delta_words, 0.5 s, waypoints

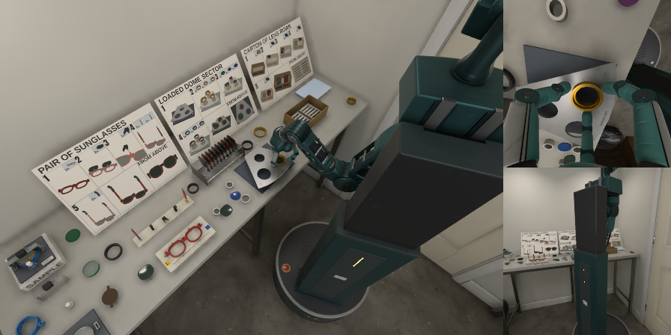R 135 914 685, -1 100 0, 47 0 -89, 57, tips 0 -38 152, 31 18 151, -33 19 152. Base. Camera 965, 2 82 57, 100 -2 0

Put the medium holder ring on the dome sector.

R right 33 up 29 away 24 cw 8 close 4t500502500i499500501m502499500 B500500500
